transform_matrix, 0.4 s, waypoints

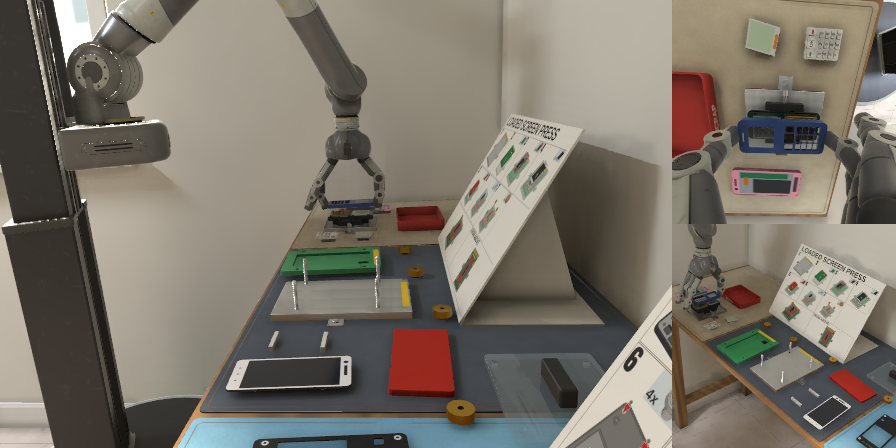R 574 -39 67, -2 1 -100, -91 41 2, 108, tips 0 -69 176, 30 99 175, 0 63 178, -30 99 175. Camera 146 -1203 326, 31 92 -25, 94 -33 -6
matrix: -0.412 -0.911 -0.017 0.574 -0.911 0.412 0.005 -0.039 0.002 0.018 -1.000 0.067; gripper: 0.108; thumb: 0.000 -0.069 0.176; index: 0.030 0.099 0.175; middle: 0.000 0.063 0.178; ring: -0.030 0.099 0.175

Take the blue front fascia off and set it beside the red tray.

matrix: -0.535 -0.845 -0.014 0.621 -0.845 0.535 0.012 -0.024 -0.003 0.018 -1.000 0.067; gripper: 0.093; thumb: 0.000 -0.063 0.176; index: 0.030 0.096 0.176; middle: 0.000 0.054 0.178; ring: -0.030 0.096 0.176
